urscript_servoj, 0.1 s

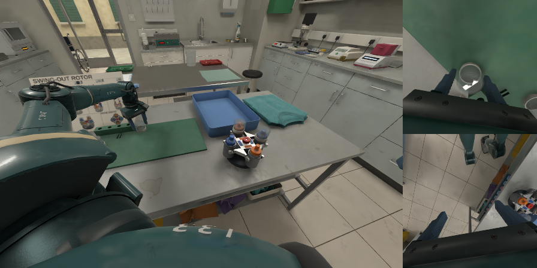R joints 137 46 -107 109 -54 97 -120, 370 -190 332, 0 0 -100, 0 100 0, 110. L joints 91 79 -109 56 -79 75 -116, 389 664 41, 1 0 -100, -100 3 -1, 62. Torso joints 313. Base. Head 35 41. Camera 98 48 490, 62 43 -66, 57 -82 0
servoj([2.3954, 0.8063, -1.8706, 1.9055, -0.9454, 1.6932, -2.0904]) # right
rq_move(0) # right
servoj([1.5850, 1.3745, -1.9011, 0.9848, -1.3857, 1.3045, -2.0177]) # left
rq_move(111) # left
set_torso([0.313])
set_base([0.000, 0.000, 0.0000])
set_head([0.6103, 0.7144])

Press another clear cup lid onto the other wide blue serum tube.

rq_move(204) # left
set_base([0.000, 0.000, -0.0001])
set_head([0.6091, 0.7140])
